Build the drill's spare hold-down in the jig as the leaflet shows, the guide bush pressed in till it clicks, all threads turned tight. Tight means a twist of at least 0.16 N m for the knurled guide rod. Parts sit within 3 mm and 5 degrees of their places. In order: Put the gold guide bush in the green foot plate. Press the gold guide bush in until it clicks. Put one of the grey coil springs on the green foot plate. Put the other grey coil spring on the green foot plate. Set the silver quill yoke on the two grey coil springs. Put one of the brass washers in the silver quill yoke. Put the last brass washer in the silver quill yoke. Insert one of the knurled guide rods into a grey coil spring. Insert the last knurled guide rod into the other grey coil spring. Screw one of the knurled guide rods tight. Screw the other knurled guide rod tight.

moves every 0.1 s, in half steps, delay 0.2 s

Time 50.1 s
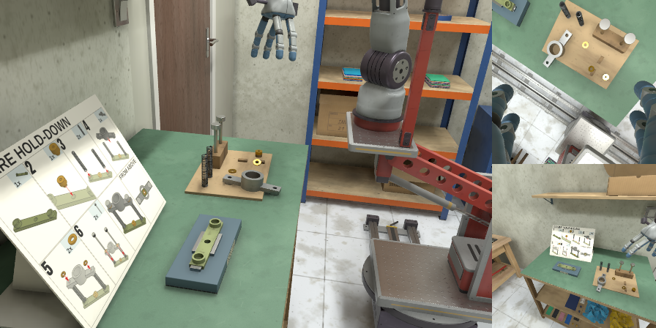C525 R521550533491597479461516591126t518426647i518574647m482574647r482426647e603469597

hold
B500502500
B500506500
B500512500
B500518500
B500524500
B500531500
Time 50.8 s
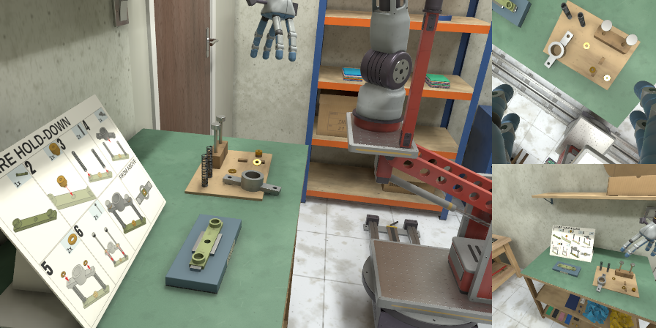C525 R521550531491597479461516591126t518426647i518574647m482574647r482426647e603469595

B500537500
B500542500
B500547500
B500552500
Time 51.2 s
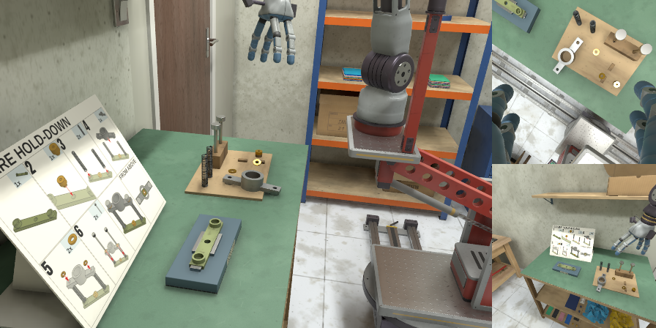C525 R518550519491597479461516591126t518426647i518574647m482574647r482426647e601469583

B500557500
B500561500
B500565501
B500569501
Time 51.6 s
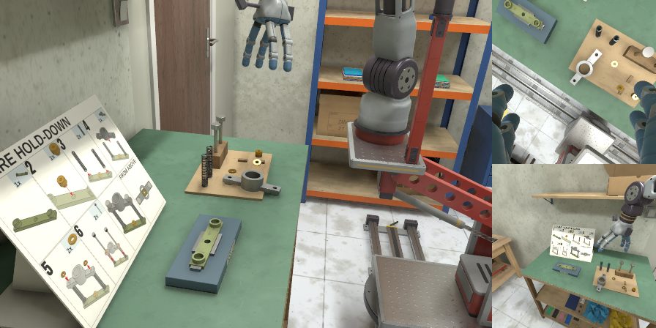C525 R515550499491597479461516591126t518426647i518574647m482574647r482426647e597469563

B500572500
B500574500
B500576500
B500578500
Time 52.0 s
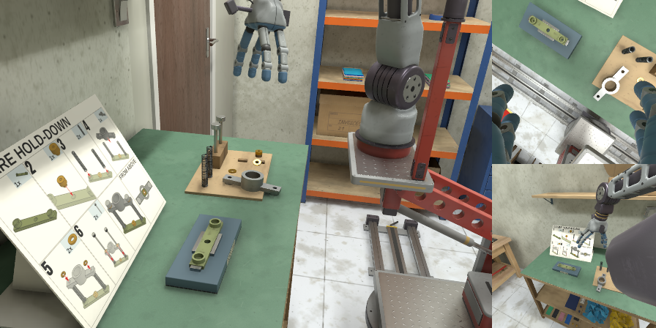C525 R510550472491597479461516591126t518426647i518574647m482574647r482426647e592469536

B500580500
B501580500
B501580501
B500580500
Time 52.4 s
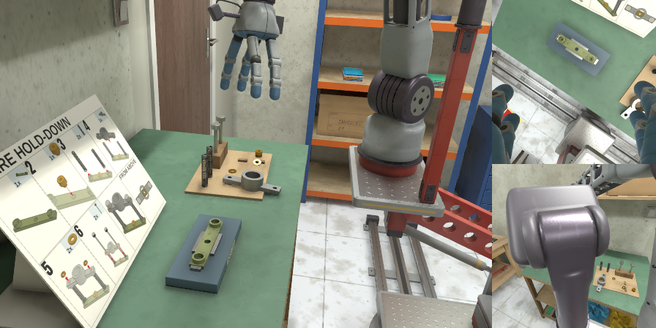C525 R504550441491597479461516591126t518426647i518574647m482574647r482426647e586469506

B499579500
B500578500
B501576501
B501574500
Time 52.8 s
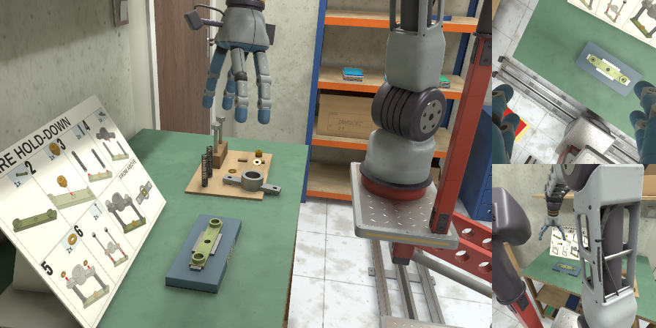C525 R497550406491597479461516591126t518426647i518574647m482574647r482426647e578469466

B500570500
B500567500
B500564501
B500560500
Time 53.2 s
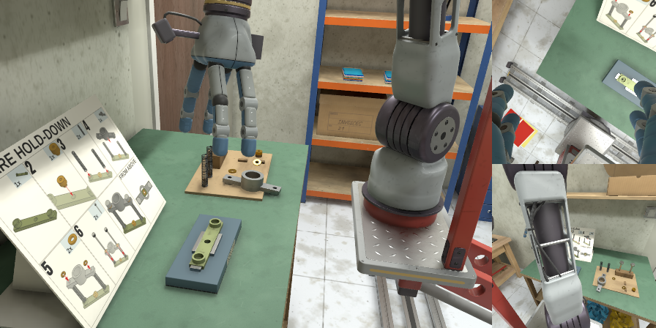C525 R492550380491597479461516591126t518426647i518574647m482574647r482426647e574469445

B500555500
B500550500
B500546500
B501541500
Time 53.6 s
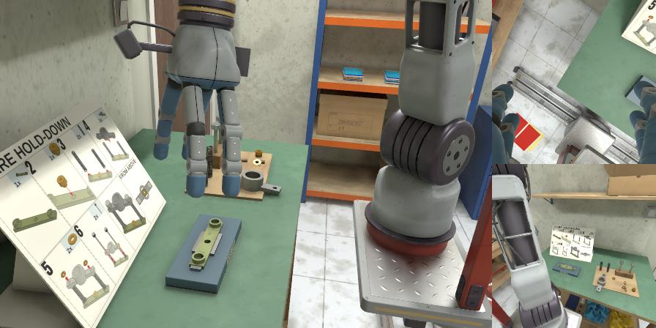C525 R487550356491597479461516591126t518426647i518574647m482574647r482426647e570469421

B501535500
B500528500
B499522500
B500516500
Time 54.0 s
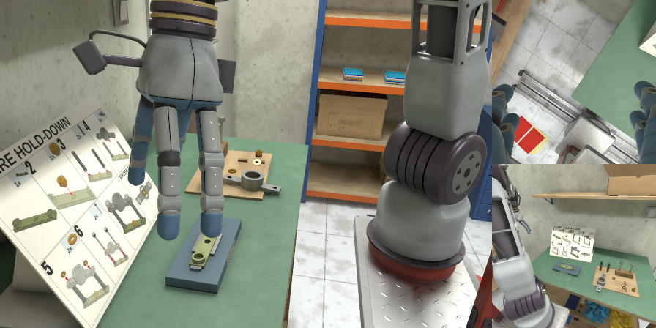C525 R484550339491597479461516591126t518426647i518574647m482574647r482426647e566469404

B500510500
hold
hold
hold
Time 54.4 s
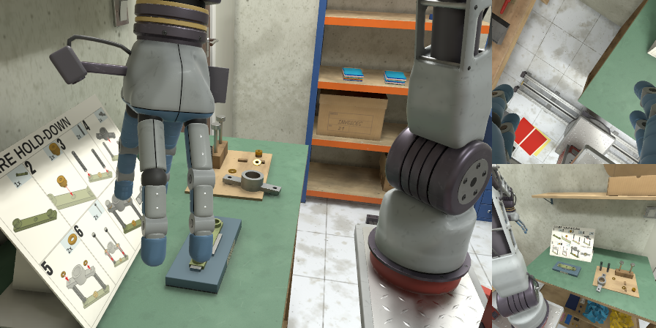C525 R483550332491597479461516591126t518426647i518574647m482574647r482426647e565469397

hold
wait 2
R498508499e497508501
R497520501e496518502
R497534501e494532506
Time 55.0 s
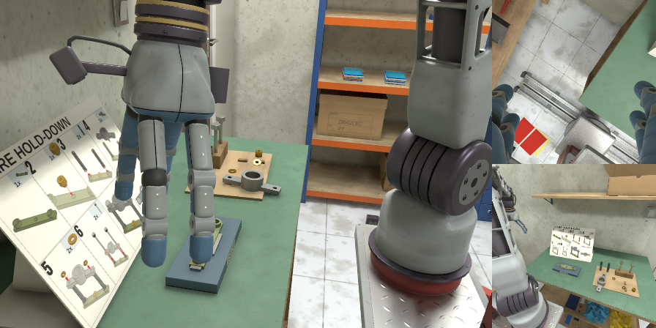C525 R483550332491597479461516591126t518426647i518574647m482574647r482426647e565469397

R499544502e494540506
R500556500e492544504
R500554500e492544504
R500548500e494544506
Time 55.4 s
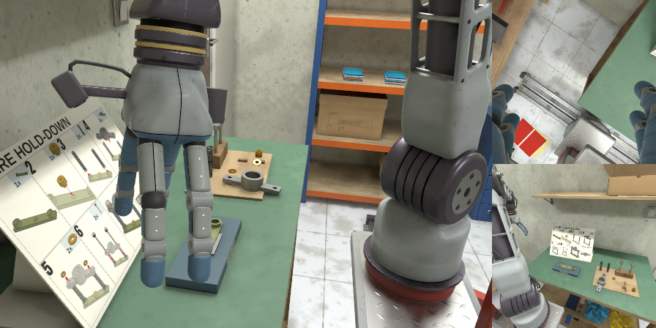C525 R482556332491597479461516591126t518426647i518574647m482574647r482426647e564474397

R500544500e496544507
R500544500e497544505
R500544500e497544505
R502546501e497544505
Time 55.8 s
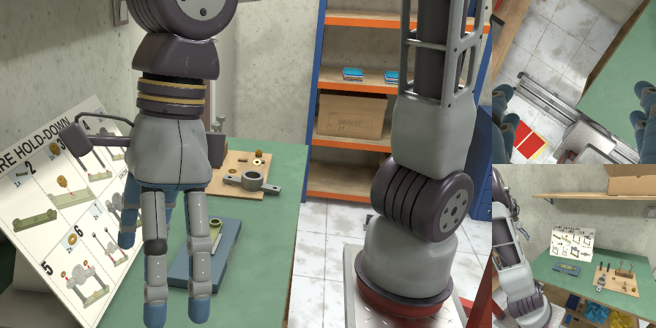C525 R482567332491597479461516591126t518426647i518574647m482574647r482426647e563483399

R503546499e497544505
R501544498e498544503
R501546498e498544503
R502544501e498544503
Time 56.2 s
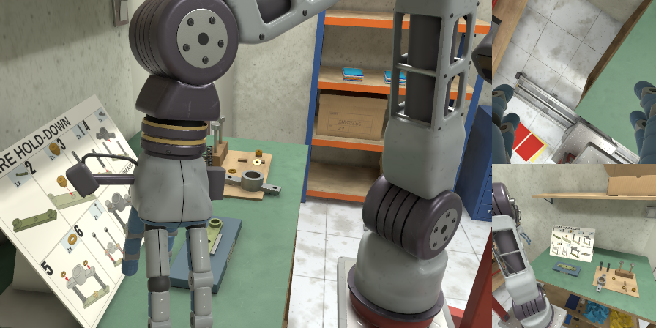C525 R483576332491597479461516591126t518426647i518574647m482574647r482426647e562492400

R502546501e498544503
R500540500e501544503
R500532500e501544503
R500516500e502530504
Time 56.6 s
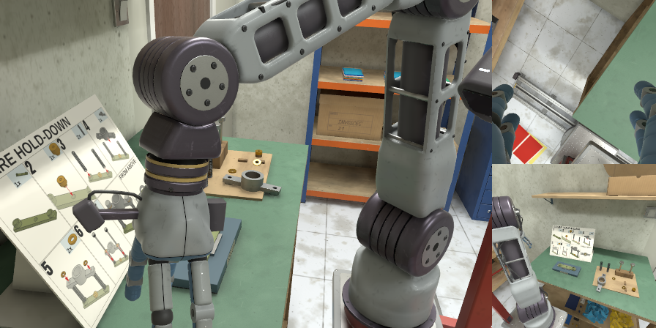C525 R483585332491597479461516591126t518426647i518574647m482574647r482426647e562501400

hold
hold
R500502500
hold
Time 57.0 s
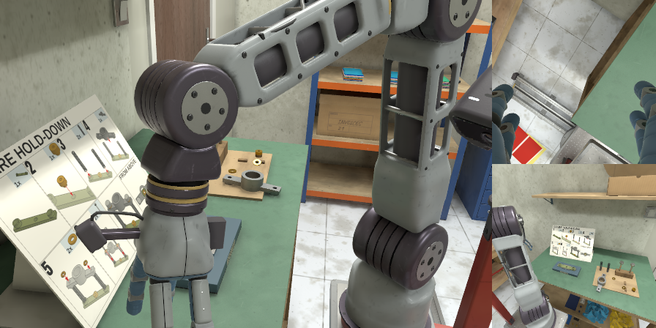C525 R483589332491597479461516591126t518426647i518574647m482574647r482426647e562507401

hold
R502502511500498500500t500502500i500499500m500499500r500501500
R505504528501496498500t500505500i500495500m500495500r500505500
R508506553501492498500t500508500i500492500m500492500r500508500
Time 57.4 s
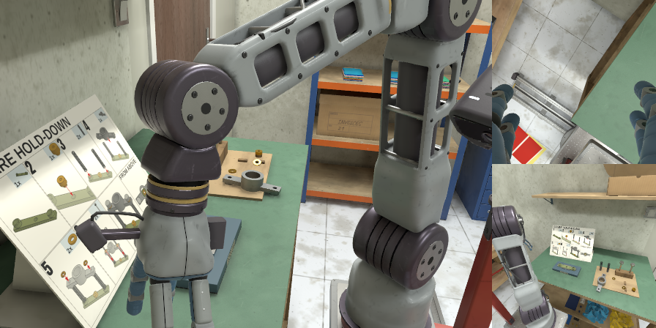C525 R483589332491597479461516591126t518426647i518574647m482574647r482426647e562506401

R511508577503488499500t500510500i500490500m500490500r500510500
R516508602504484501500t500510500i500490500m500490500r500510500
R519508619508482503500t500508500i500489500m500489500r500511500
R521510627511480505500t500506500i500489500m500489500r500511500
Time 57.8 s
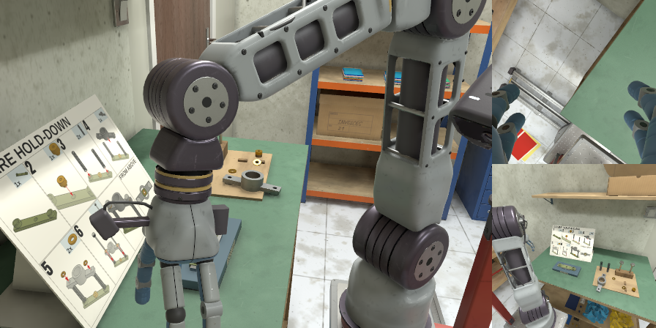C525 R484590342493598479456516589115t518435647i518565647m482565647r482435647e566506405

R521510630513476509500t500505500i500489500m500489500r500511500
R523510631514474514500t500505500i500489500m500489500r500511500
R523508631515474517500t500507500i500489500m500489500r500511500
R524508629518474519500t500508500i500489500m500489500r500511500
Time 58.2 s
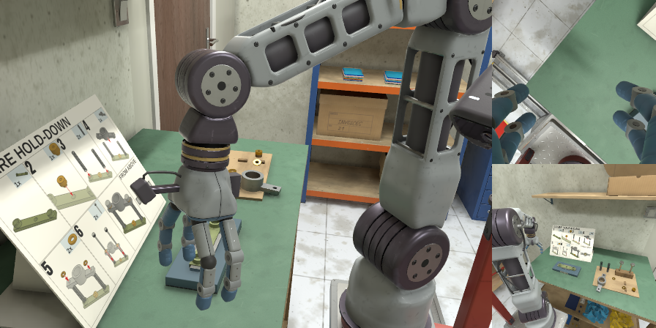C525 R488592367492598484444509582092t518444647i518552647m482552647r482448647e577505412

R523510631522474522500t500509500i500489500m500489500r500511500
R523508631523472523500t500508500i500495500m500495500r500505500
R521508630524472518500t500508500i500495500m500495500r500505500
R521508630525470510500t500508500i500496500m500496500r500504500
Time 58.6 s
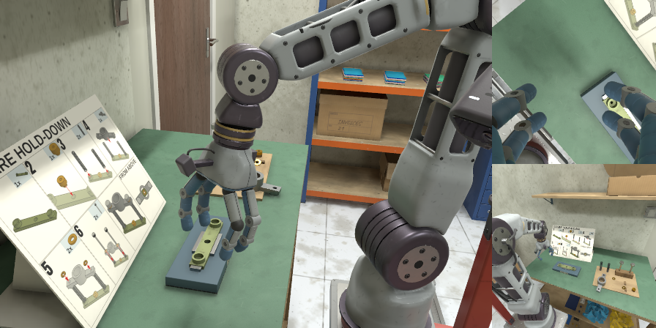C525 R493594393481598492430492571070t518453647i518539647m482539647r482461647e594507414

R521508630525470502500t500504500
R520508632526470498500t500505500
R520508632524470497500t500503499i500496499m500496499r500504499
R520508632523470494500t500509498i500487497m500487497r500513497
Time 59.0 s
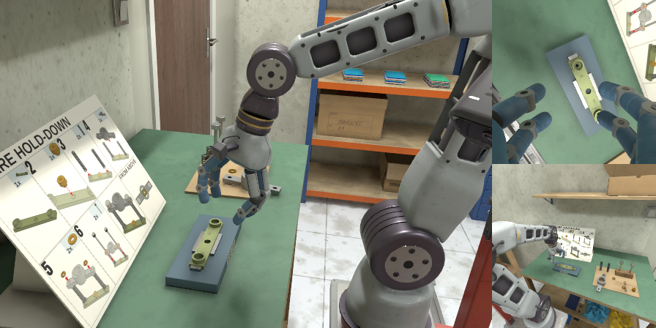C525 R497596419473596502418476553056t518463647i518534647m482534647r482466647e603509407

R520508632523470491500t500502500i500500499m500500499r500500499
R517508632521470490500i500503501m500503501r500497501
R519510633519470489500i500507501m500507501
R519508633519470486500r500497501
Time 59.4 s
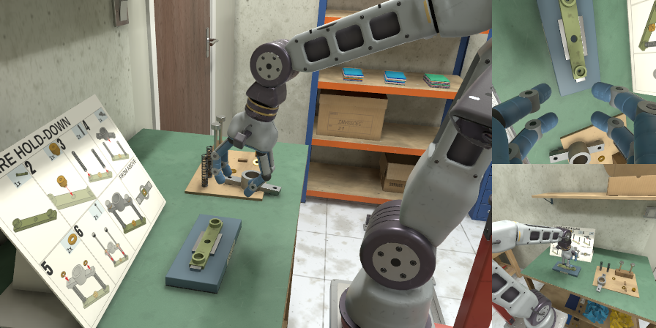C525 R501597446475596510409473530041t518469646i518526645m482526645r482474645e597508400

R519510633517470485500
R517510632517470482500
R517510632515472478500
R517512632516474477500
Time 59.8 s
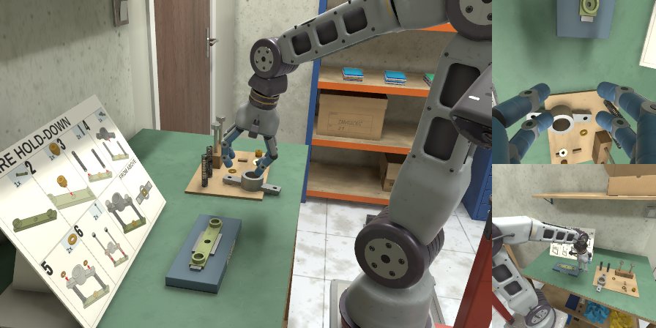C525 R505599472480597517403479507050t518467647i518533646m482533646r482468647e584506403

R516514634515474478500
R517514632513474485500
R516516634512474489500
R517518632512476493500
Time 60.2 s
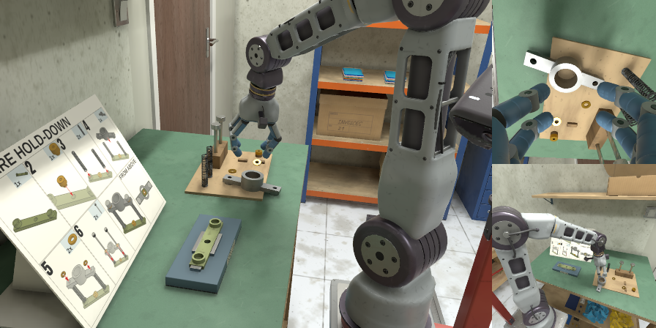C525 R509601498490597523401493487050t518467647i518533646m482533646r482467647e571505417

R517522632512476496500
R517526629510478499500
R512532622509480501500
R507536594508486503500
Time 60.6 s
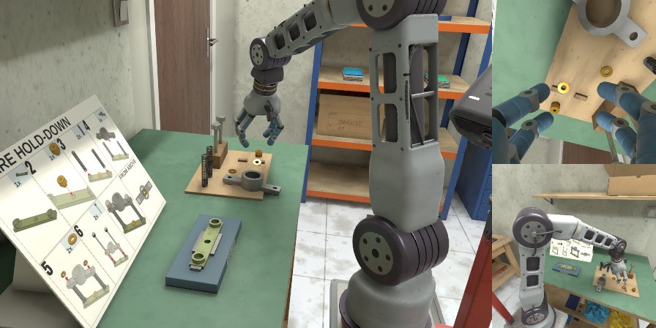C525 R513605525491596527405500470050t518467647i518533646m482533646r482467647e563508433

R503534564506490502500
R498526535
R496518517502498501500
R498508503
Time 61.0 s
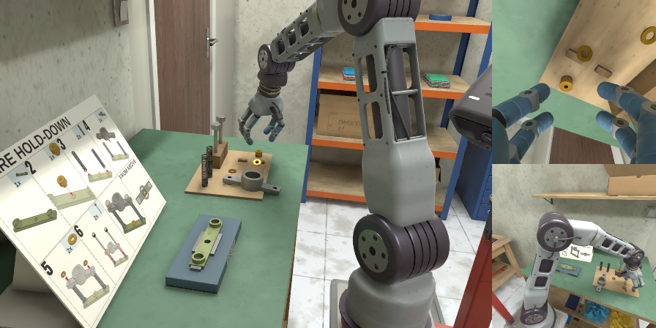C525 R515611544487594530408500460050t518467647i518533646m482533646r482467647e559513447

hold
hold
hold
hold
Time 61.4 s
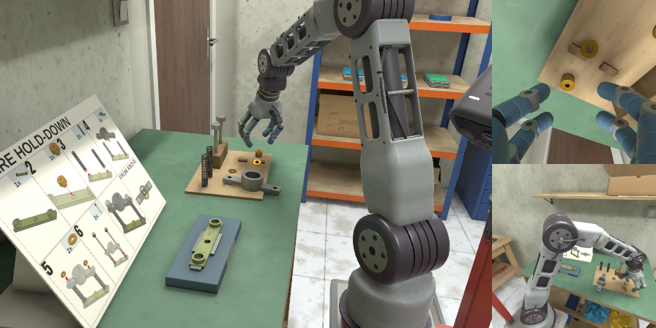C525 R514614546486594531409500459050t518467647i518533646m482533646r482467647e558514449

R501504506t500504500i500497500m500497500r500504500
R502508511t500505500i500495500m500495500r500505500
R503516521500502500500t500505500r500506500
R502522526t500505500i500495500m500495500r500505500
R499530523500502500500t500501500i500499500m500499500r500501500
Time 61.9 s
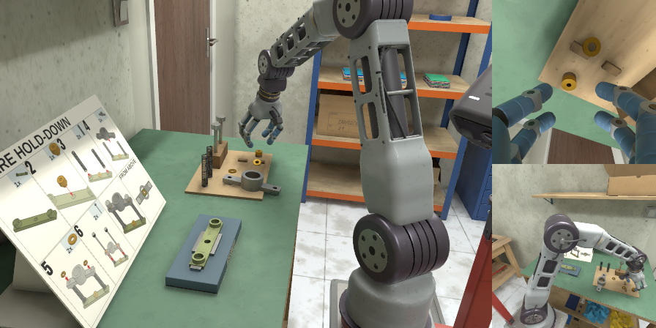C525 R515615547486594531409500459044t518471647i518530646m482530646r482471647e558514450

R497530515t500505499i500494499m500494499r500506498
R496528509t500501500i500499500m500499500r500501500
R497522508t500502500i500499500m500499500r500502500
R498516503t500499501i500500501m500500501r500499501
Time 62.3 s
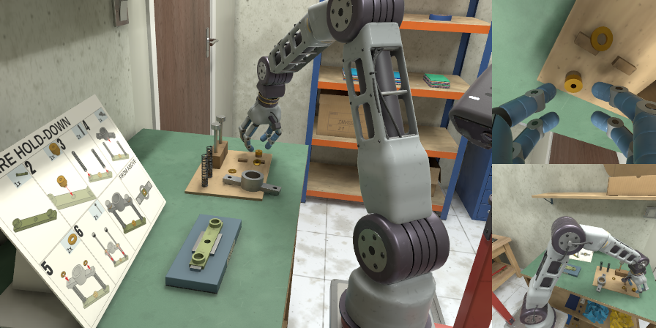C525 R514621552486594531408500460034t518476646i518525646m482525646r482476646e556517456

R499510502
R499504502
hold
hold
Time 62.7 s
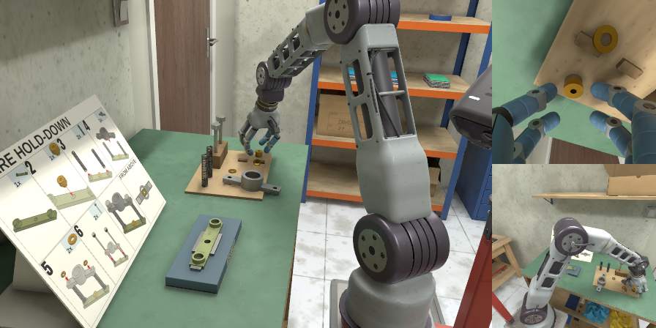C525 R514623552486594531408500460035t518475647i518526647m482526647r482475647e555518457

Rt500504500i500498500m500498500r500502500
Rt500507500i500494500m500494500r500506500
hold
Rt500506500i500494500m500494500r500506500
Rt500502499i500498499m500498499r500502499
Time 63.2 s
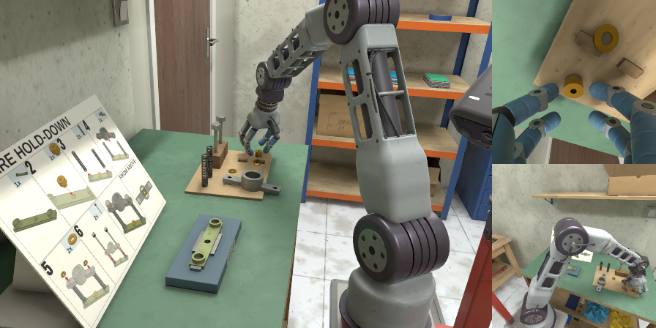C525 R514623553486594531408500460030t518478647i518524647m482524647r482477647e555518458

Rt500506498i500493498m500493498r500507498
R500498500t500501500i500497500m500497500r500502500
R500488500t500503499i500496499m500497499r500503499
R500476500t500506498i500492497m500494498r500506498
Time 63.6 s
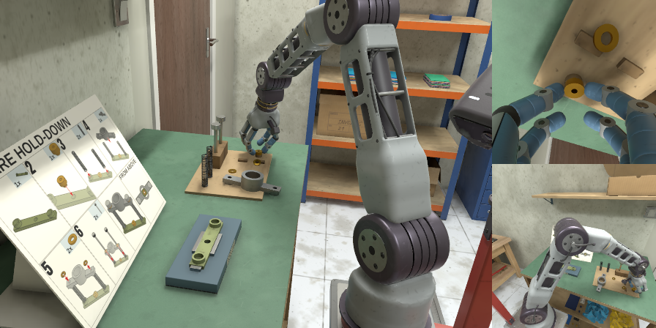C525 R514623553486594531408500460019t518483647i518518646m482518646r482483646e555518458

R500468500t500509496i500489495m500491496r500510496
R500470500t500508497i500491496m500493497r500507497
R500482500i500491497m500497499r500503499
R500494500t500507498i500492498
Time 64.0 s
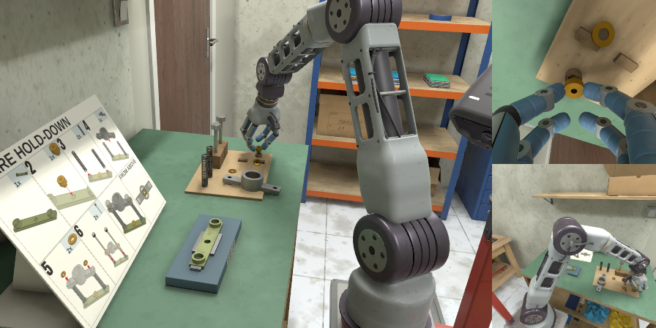C525 R514619552486594531408500460016t518484646i518517646m482511644r482490644e556517456

Rt500506498m500501501r500499501
Ri500492498r500499501
Rt500504498i500494498m500503501r500497501
Rt500503499i500495498m500504501r500496501
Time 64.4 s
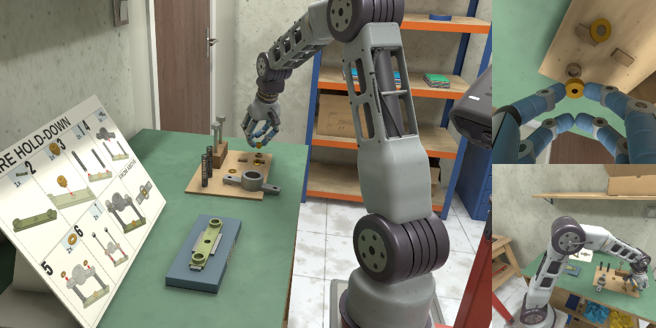C525 R514617553486594531408500460016t518485646i518517646m482508643r482492643e556517455

Rt500502500i500496499m500505502r500495502
hold
Rt500504498i500494498m500500501r500500501
R500496500t500504499i500495499m500499500r500501500
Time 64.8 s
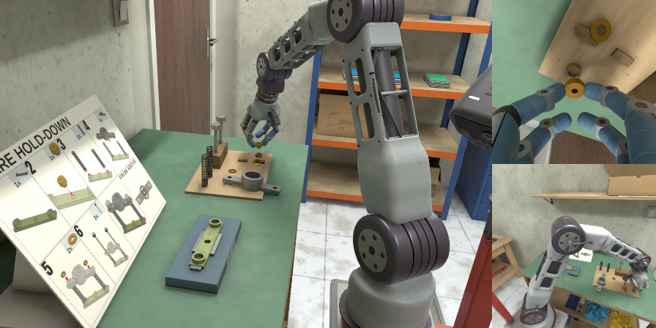C525 R514617553486594531408500460017t518484647i518517646m482512644r482489645e556517455

R500492500t500503499i500496499m500501500r500499500
R499484494t500502499i500497499
R496474485500496500500t500502499i500498499m500503500r500498500
R490464462501492498500r500498500
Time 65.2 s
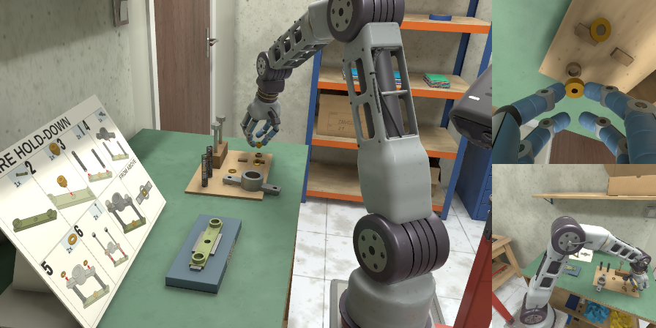C525 R514616553486594531408500460017t518484647i518518647m482513645r482488645e556517455

R481462432499486497500i500496499m500501500r500499500
R473464404498482496500t500505498i500492498m500496499r500504499
R468470389498478496500t500507498i500490497m500493498r500507498
R467476381498474496500i500490497m500493498r500507498
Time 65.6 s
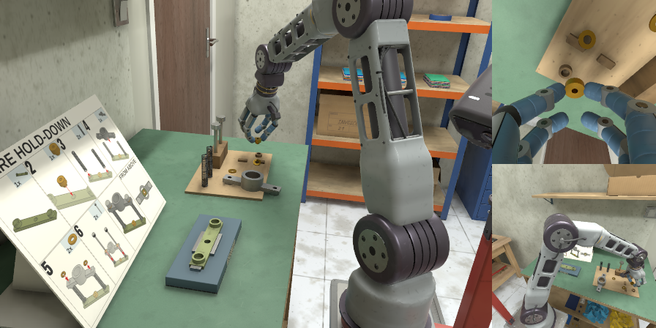C525 R512610545486594531410501456018t518484647i518518646m482515645r482485646e558513448

R468482380496472495500i500491497m500496499r500504499
R468486380496470495500t500505498i500493498m500501500r500499500
R466490378498470496500t500504498i500495498m500503501r500496501
R466492378499468497500t500503499i500496499m500505502r500495502
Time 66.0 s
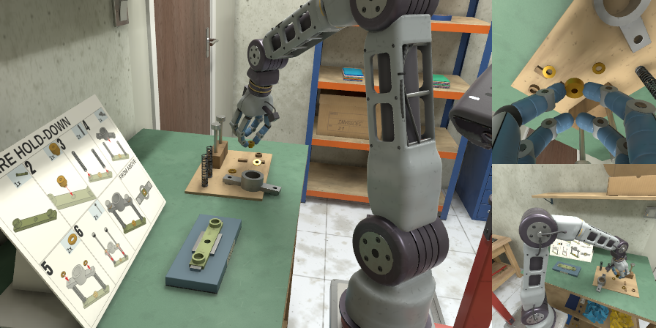C525 R506605522484595527419503441016t518485647i518517646m482509644r482492644e562508432

R466494378500468500500t500502499i500497499
R466496378500466500500i500497499m500503501r500497501
R466498378498466499500m500503501
R465502380498466499500i500498500r500498501
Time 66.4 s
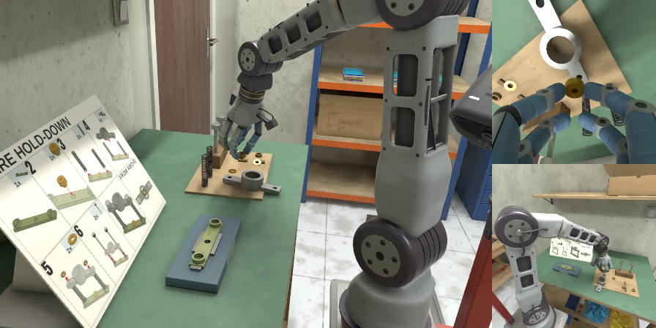C525 R499603497480595523434505425017t518484647i518518646m482513645r482488645e569506418

R465504380500468500500i500497499r500499500
R466506378500470500500i500496499m500499500r500501500
R466508378502470501500
R466512378503472499500i500495498
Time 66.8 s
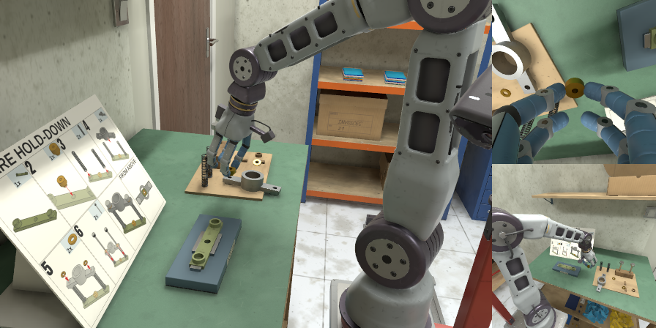C525 R492604473476595519453506412018t518484646i518518647m482515646r482486646e576505410

R465516380506474499500i500496499
R468524387504478498500r500499500
R472528399503480499500i500497499m500501500
R478534422500486500500t500502500
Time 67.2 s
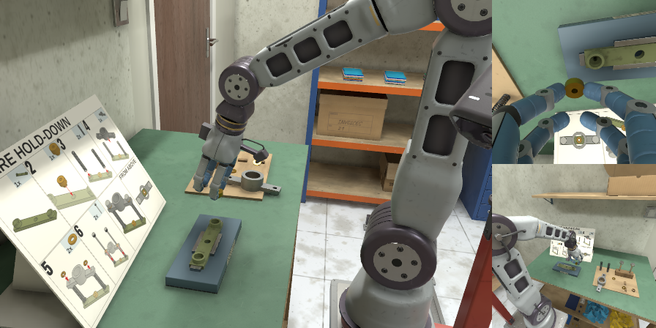C525 R485606448474595518470509405017t518484646i518518646m482514646r482487646e582505409

R486532449500492500500i500497499r500499500
R492528473i500496499
R496518488499498502500i500497499
R498510496
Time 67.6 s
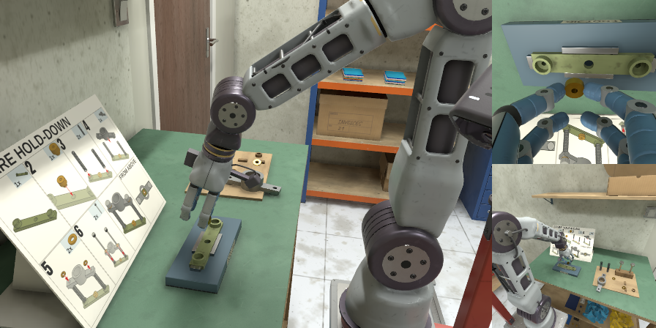C525 R481612432473595517480512403018t518484647i518518647m482515646r482486646e579505410

Ri500498499m500501500
Rr500499500
Rt500502499
hold
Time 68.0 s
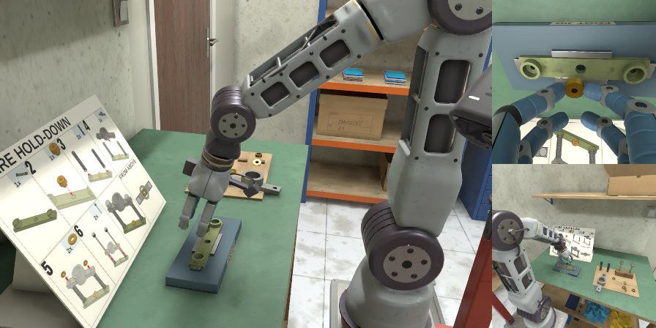C525 R480615430472595516481511402018t518484647i518518646m482515646r482486646e577505411

hold
R502506497t500502499i500496499m500499500r500501500
R506512494t500504499i500494499m500497499r500503499
R509516494i500493498m500496499r500504499
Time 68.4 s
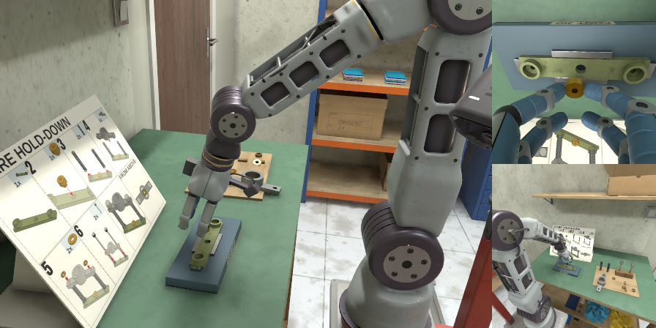C525 R480615430472595516481511402018t518484647i518518646m482516646r482485646e577505411

R509516497
R507514497i500495499m500499500r500501500
R501510498t500503499i500496499m500501500r500499500
R499506497i500497499m500502501r500498501
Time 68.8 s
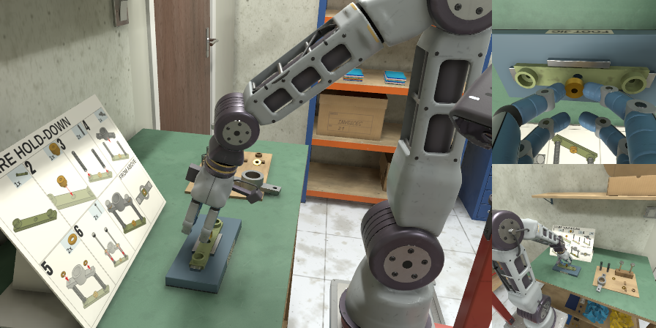C525 R482618429472595516481511402017t518484647i518517646m482512645r482488645e577505411

Rt500502499
R499502497i500497499m500502501r500498501
R499502497i500498499
R499502494m500502500
